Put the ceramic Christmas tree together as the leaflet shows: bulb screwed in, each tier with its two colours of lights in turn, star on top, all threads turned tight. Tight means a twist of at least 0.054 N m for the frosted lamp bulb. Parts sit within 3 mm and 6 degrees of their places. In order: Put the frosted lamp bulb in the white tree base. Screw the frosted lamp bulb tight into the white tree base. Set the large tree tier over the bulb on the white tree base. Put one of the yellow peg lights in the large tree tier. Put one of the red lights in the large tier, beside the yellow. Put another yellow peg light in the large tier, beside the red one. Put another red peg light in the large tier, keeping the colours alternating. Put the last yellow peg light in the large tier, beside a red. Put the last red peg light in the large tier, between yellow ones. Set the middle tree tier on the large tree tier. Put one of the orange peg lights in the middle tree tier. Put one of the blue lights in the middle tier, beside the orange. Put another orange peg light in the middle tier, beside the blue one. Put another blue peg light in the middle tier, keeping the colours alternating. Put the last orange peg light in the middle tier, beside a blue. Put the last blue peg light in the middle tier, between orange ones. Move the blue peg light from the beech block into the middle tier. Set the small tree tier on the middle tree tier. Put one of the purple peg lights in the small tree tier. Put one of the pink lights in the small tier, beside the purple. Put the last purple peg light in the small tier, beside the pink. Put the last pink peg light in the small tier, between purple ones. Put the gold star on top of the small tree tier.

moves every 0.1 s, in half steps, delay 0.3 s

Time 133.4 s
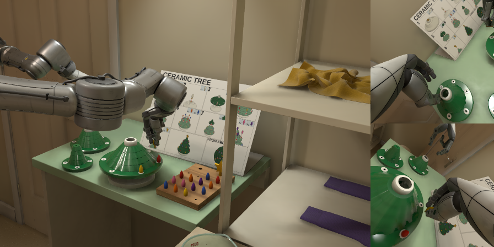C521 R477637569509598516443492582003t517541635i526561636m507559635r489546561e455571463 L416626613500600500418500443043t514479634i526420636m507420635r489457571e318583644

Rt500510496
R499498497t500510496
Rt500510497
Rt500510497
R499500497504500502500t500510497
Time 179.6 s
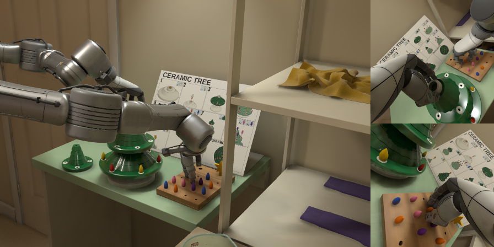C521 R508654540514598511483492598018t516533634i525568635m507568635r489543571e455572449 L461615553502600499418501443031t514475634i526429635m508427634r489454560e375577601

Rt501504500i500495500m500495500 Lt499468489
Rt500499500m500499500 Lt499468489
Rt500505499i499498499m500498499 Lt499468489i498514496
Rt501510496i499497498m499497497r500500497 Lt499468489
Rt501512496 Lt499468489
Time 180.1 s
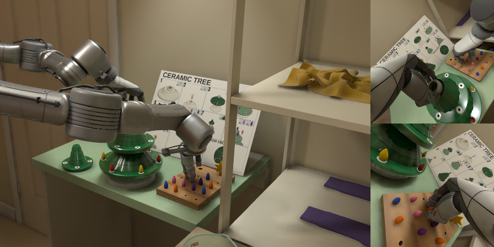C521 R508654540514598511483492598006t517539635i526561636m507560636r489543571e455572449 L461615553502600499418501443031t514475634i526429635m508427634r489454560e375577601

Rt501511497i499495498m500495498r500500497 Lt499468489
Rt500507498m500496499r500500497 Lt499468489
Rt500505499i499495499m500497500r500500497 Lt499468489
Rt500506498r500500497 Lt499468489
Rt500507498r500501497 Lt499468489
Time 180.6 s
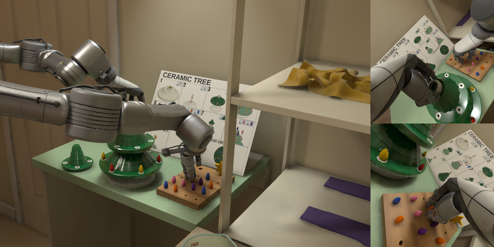C521 R508654540514598511483492598004t517541634i526561635m506560635r489543568e455572449 L461615553502600499418501443031t514475634i526429635m508427634r489454560e375577601

Rt500507498 Lt499468489
Rt500508498r500501498 Lt499468489
Rt500508498r500501499 Lt499468489
Rt500508497r500501499 Lt499468489
Rt500508497i499495498r500501499 Lt499468489
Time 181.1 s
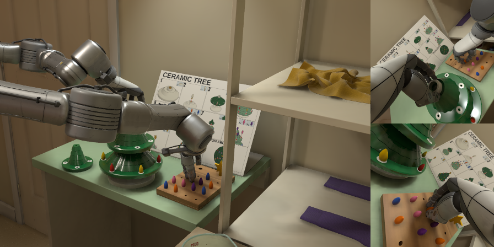C521 R508654540514598511483492598004t517540634i526561636m507559635r489544563e455572449 L461615553502600499418501443031t514475634i526429635m508427634r489454560e375577601

Rt500507498r500501499 Lt499468489
Rt500507498 Lt499468489
Rt500508498 Lt499468489
Rt500508498 L496498500t499483496i499507498m499508497
Rt500508498 Lt500501500i500501500m500501500
Rt500508498 Li500499500m500499500
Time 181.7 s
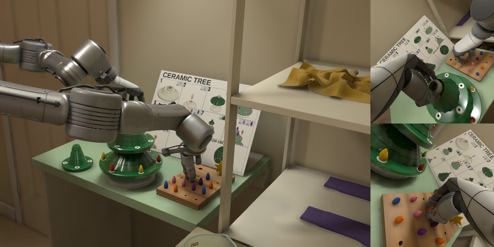C521 R508654540514598511483492598004t517540634i526560635m506559635r489546562e455572449 L461615553502600499418501443031t514475634i526429635m508427634r489454560e375577601

Rt500508498
Rt500508498 Lt500499500i500499500m500499500
Rt500508498 Lt500500499i500499500m500499500
Rt500508497 Lt499504500i500495500m500495500r500500501
Rt500508497 L497498501i499493500m500494500r500502505
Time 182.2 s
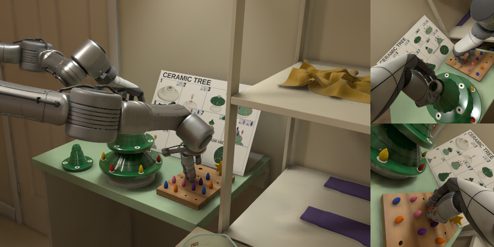C521 R508654540514598511483492598004t517540635i526560635m506559635r489546562e455572449 L461614553502600499418501443035t514477634i527427635m508425635r489454560e375577602

Rt500508497 Lt500502500m500496500r500501506
Rt500508498 Lt500499500i499498500m499500501r500501506
R496494500t500508498 L496488500r500501506
R496486500t500508498 L496470500
R496476500t500508498 L485458505i500499500m500499500r500501503
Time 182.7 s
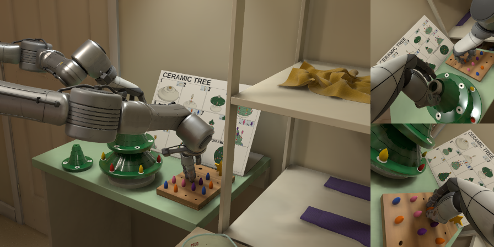C521 R508654540514598511483492598004t517540634i526560635m506559635r489546562e455572449 L461615553502600499418501443045t513481634i526420635m508419635r489455564e375577601

R496464500t499508498 L467458512m500499500
R491452501500502500500t499508497 L441478524r500500501
R486438503t499508497 L419504534
R482440501500510500500t499508497e502454486 L407526538e447528561
R478454502500526500500t499508498 L404536539
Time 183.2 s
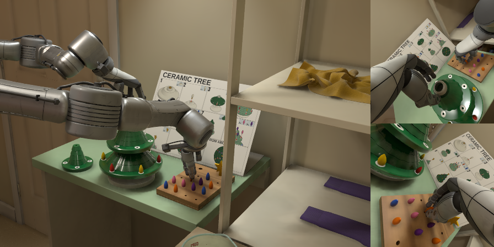C521 R508650540514598511483492598004t517540635i526560635m507559636r489546562e455569448 L458607554502600499418501443044t514479634i525419635m507419635r489457571e374574604

R477466499500534500500t499508497 L409542539501500503500
R475472498500536500500t499509497m500497498 L415550535500500504500
R470474501500536500500t499509497i498494498r500501499e495470485 L418554532
R464474503502536501500t499509497e495516465 L420560532
R464476503502536501500t499509497 L420564532501500503500
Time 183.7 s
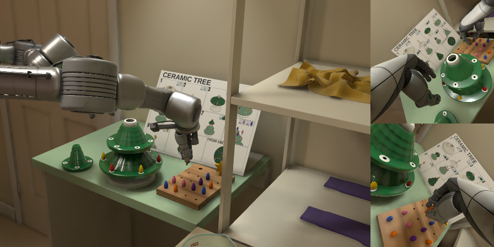C521 R504637540516598508500492600004t517540634i526560635m507559636r489546562e455554442 L435614564503600499418502443044t514479634i525419635m507419635r489456571e359582620

R467474502502538501500t499509497 L423566531e427534535
R467474502501538498500t499509497i499494498 L433556527501500503500
R469474502501538498500t499509497 L453540520
R470476501500538500500t499509497 L474524511
R468480500500538500500t499509497 L488510504
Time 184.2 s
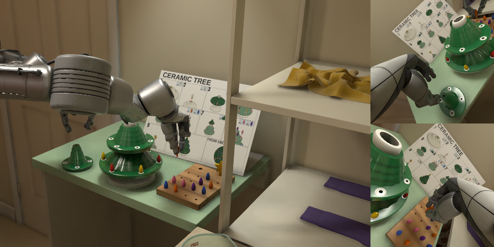C521 R496630540517599503534492594004t517540634i525561636m507559635r489547561e453554435 L414630573502600500418501443044t514479634i525419635m507419635r489456571e340593631

R467482502500538500500t499509497
R464484503500536500500t499509497e507502526
R462486502497536501500t499509497
R462486502497538501500t499509497
R462488502498538499500t499509497
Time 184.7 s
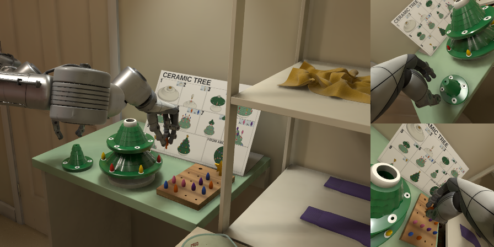C521 R488624540518598497565491575003t517540634i526561636m507559635r489547561e453558435 L407636576501600500418501443044t514479634i525419635m507419635r489456571e334597633

R461492499498538499500t498509497
R459494501497538501500t498509497m500497499
R461494501497536501500t498509497
R461494501497536501500t498509497e507496557
R461494501496536500500t498509497e506486561
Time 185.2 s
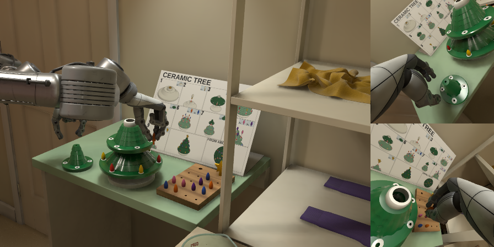C521 R478621540515598492587490548003t517540634i526561636m507559635r489547561e455559443 L407636576501600500418501443044t514479634i525419635m507419635r489456571e334597633

R465498501496532500500t498509497
R476508501497520501500t498509497
R487510499497510501500t498509497
Rt498506498i499495498m500498499
Rt498506498r500499501
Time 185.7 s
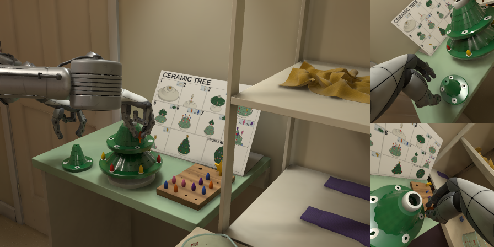C521 R468620540512598487598491517003t517540634i526561636m507559635r489547561e456559456 L407636576501600500418501443044t514479634i525419635m507419635r489456571e334597633

Rt498506498
Rt498507498i499496499
R496500498t498507498r500500501
R495502496502500496500t498507498
R496504494502500494500t498507498
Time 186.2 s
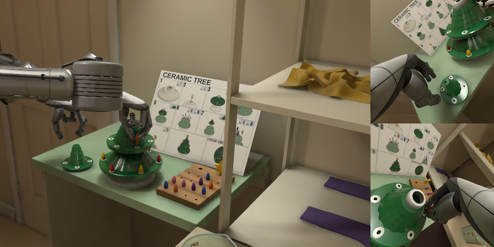C521 R467621540510598485599491512004t517540634i526560635m507559635r489546561e456560458 L407636576501600500418501443044t514479634i525419635m507419635r489456571e334597633

R497506497t498507498
R496506498t498507498
R498508499t497506498
R498508499t497506498
R498508499t497507498
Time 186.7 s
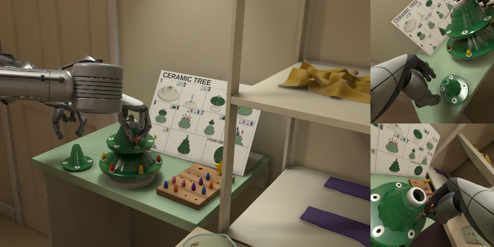C521 R467623540513598486599489512004t517540634i526560636m507559635r489546562e456561457 L407636576501600500418501443044t514479634i525419635m507419635r489456571e334597633

R496506498t498507498
R496506498t497507498
R498506499t497507498
Rt497506498
Rt497507498i499495498
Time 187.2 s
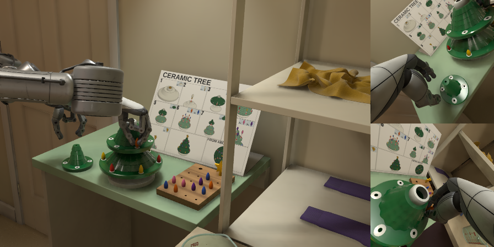C521 R467625540513598486599489512004t517540634i526560636m507559635r489546562e456563458 L407636576501600500418501443044t514479634i525419635m507419635r489456571e334597633

Rt498507498
Rt498507498
Rt498507498
Rt498507498
Rt498507498
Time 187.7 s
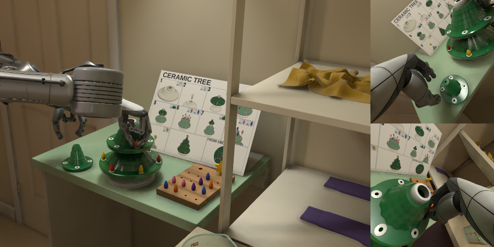C521 R467626540513598486599489512004t517540634i526560635m507559635r489546562e456563458 L407636576501600500418501443044t514479634i525419635m507419635r489456571e334597633

Rt498507498
Rt498507498
Rt498507498
Rt498507498
Rt498505499i499497499
Rt499502500i499499500m500499500
Rt500500499i500501500m500501500
Rt500500499
Rt500499500i500501500m500501500
Rt500499500m500501500
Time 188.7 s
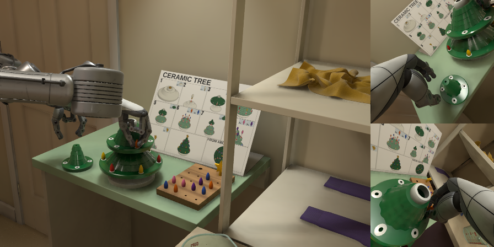C521 R467626540513598486599489512005t517539635i526561636m507560635r489546562e456563458 L407636576501600500418501443044t514479634i525419635m507419635r489456571e334597633

Rt500497500i500503500m500503500
Rm500504500
Rr500500501
Rr500498505
R498496499r500499505
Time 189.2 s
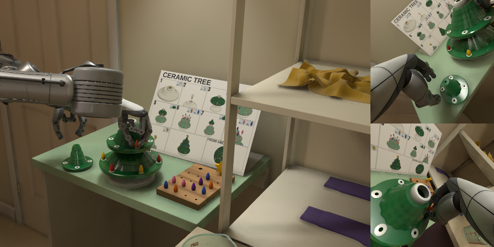C521 R467626540513598486599489512009t516537634i526563636m507562635r489546562e456563458 L407636576501600500418501443044t514479634i525419635m507419635r489456571e334597633

R498480499t500501500i499500500r500499505
R499464497t500499500i499501500m500502500r500499504
R507460494500494500500t500497500i500503500m500504500r500499503e501472487
R517468490500488500500i500503500m500503500r500499502e502472475
R528490483498478499500
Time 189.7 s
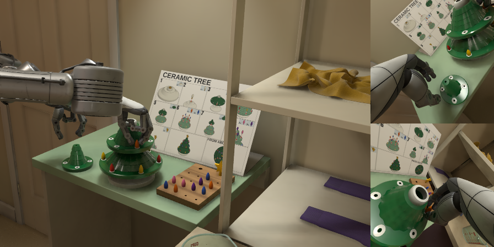C521 R467625540513598486599489512013t516536634i526565636m507565635r489545568e456563457 L407636576501600500418501443044t514479634i525419635m507419636r489456571e334597633

R539516477500470500500r500500501
R542532476499466502500
R539540477499466502500
R534546479502466501500
R529552482502464501500
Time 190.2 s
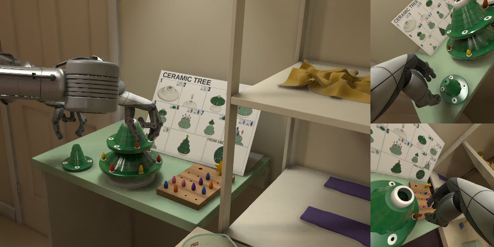C521 R475621536515598488595490531019t516533634i526568636m507568635r489543571e456558448 L407636576501600500418501443044t514479634i525419635m507419635r489456571e334597633

R526554485500464500500e491516464
R526554485500466500500e492516471
R523554486502466501500e492518473
R521552485502468501500
R515540489502476501500
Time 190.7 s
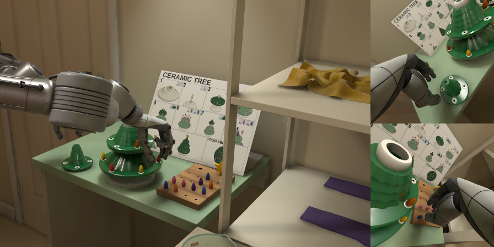C521 R484635531517598492579491560019t516533634i525568636m507568635r489544571e453561435 L407636576501600500418501443044t514479634i525419635m507419635r489456571e333596633

R507532492502488501500
R502516496502494501500
hold
hold
hold
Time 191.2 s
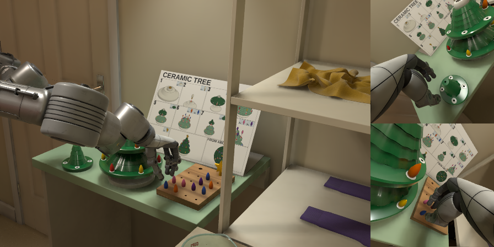C521 R489647528517598496565492575019t516533634i525568636m507568635r489544571e452565429 L407636576501600500418501443044t514479634i525419635m507419635r489456571e333596633

hold
R497498501e500512504
Re495532496
Re492546493
Re489554491
Re487560495
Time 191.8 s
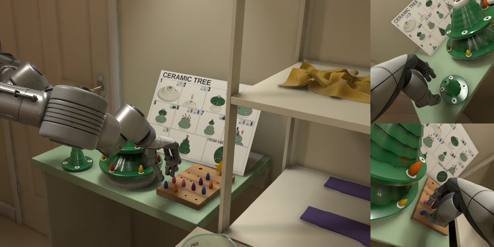C521 R489647529517598496565492576019t516533634i525568636m507568635r489544571e451566429 L407636576501600500418501443044t514479634i525419635m507419635r489456571e333596633

Re486556497
hold
hold
hold
R497512501 Le506506500
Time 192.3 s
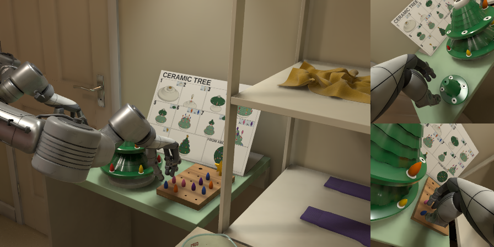C521 R489647529517598496565492576019t516533634i525568636m507568635r489544571e448580425 L407636576501600500418501443044t514479634i525419635m507419635r489456571e333596633

R497526501501500498500
R499532502
R499528502
R496518498
hold
